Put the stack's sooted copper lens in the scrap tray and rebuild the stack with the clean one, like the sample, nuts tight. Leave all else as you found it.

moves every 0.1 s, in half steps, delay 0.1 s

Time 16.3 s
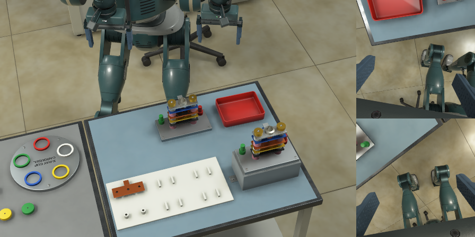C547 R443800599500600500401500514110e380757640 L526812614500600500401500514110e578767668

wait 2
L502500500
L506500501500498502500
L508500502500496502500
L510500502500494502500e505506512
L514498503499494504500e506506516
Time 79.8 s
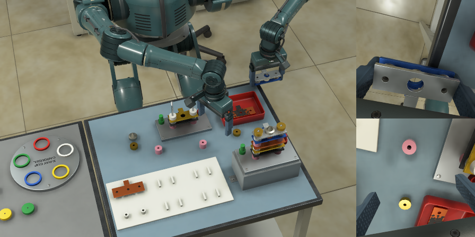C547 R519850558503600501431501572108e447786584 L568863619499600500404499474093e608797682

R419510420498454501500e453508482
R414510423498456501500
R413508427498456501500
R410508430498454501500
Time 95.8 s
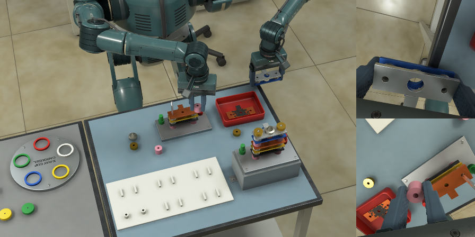C547 R507835566501600499400501507022e434776583 L568863619499600500404499474093e608798682

R485478552501448502500
R489494536502466500500
R493502519500484500500
hold
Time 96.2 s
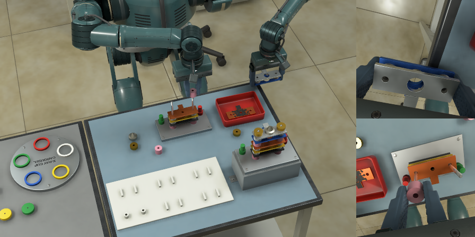C547 R504831576501600499404501474022e429774584 L568863619499600500404499474093e608798682

R502500500500500500500
hold
R500502500
R500506500
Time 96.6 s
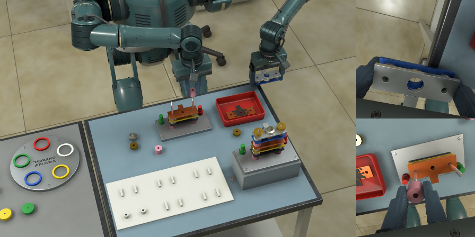C547 R504831576501600499404500473022e428774584 L568863619499600500404499474093e608798682

R500510500
R500510500
R500510500
R500512500
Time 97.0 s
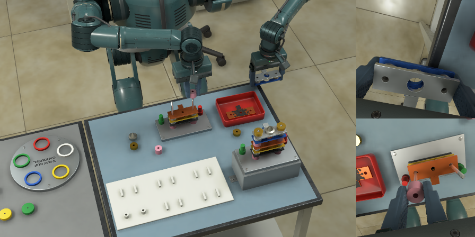C547 R504833576501600499404500473022e428775583 L568863619499600500404499474093e608798682

R500512500
R500512500
R500510500
R500512500
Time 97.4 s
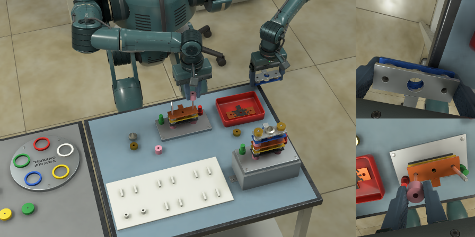C547 R504836576501600499404500473022e428776583 L568863619499600500404499474093e608798682

R500512500e500498500
R500512500
R500510500
R500510500
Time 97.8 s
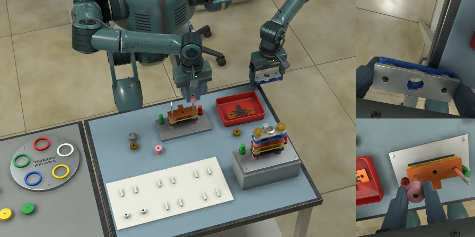C547 R504838576501600499404500473022e429776583 L568863619499600500404499474093e608797682

R500510500
R500512500
R500512500
R500512500
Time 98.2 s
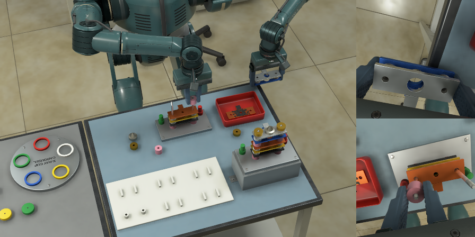C547 R504840576501600499404501473022e429777582 L568863619499600500404499474093e608797682

R500512500
R498512500
R500510500
R500510500
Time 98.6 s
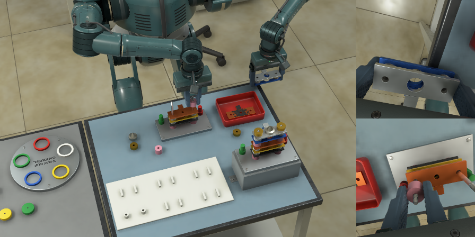C547 R504843576501600499404500473022e429778582 L568863619499600500404499474093e608797682

R500510500
R500512500
R500510500
R500510500
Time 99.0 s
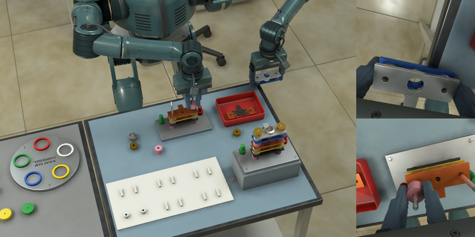C547 R504845576501600499404501473022e429779581 L568863619499600500404499474093e608797682

R500512500
R500512500
R500510500
R500506500
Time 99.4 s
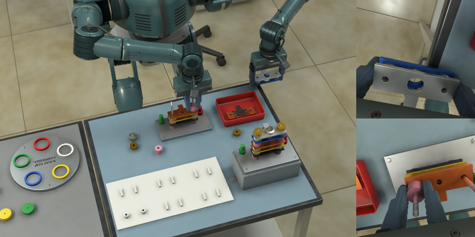C547 R504848576501600499404501473022e429781581 L568863619499600500404499474093e608797682

R500502500500500500513
R500500500
hold
hold
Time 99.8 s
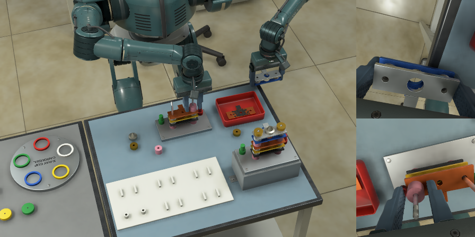C547 R504848576501600499404501473035e429781581 L568863619499600500404499474093e608797682

hold
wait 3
R500496500
R499474498
R498452491
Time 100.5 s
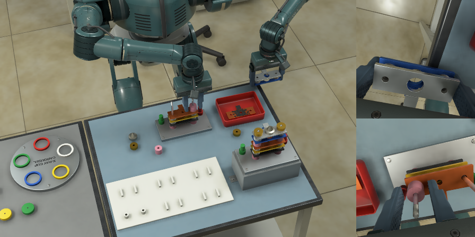C547 R504847576501600499404500473035e429781581 L568863619499600500404499474093e608797682

R488462464
R477488434
R465518419
R458536421
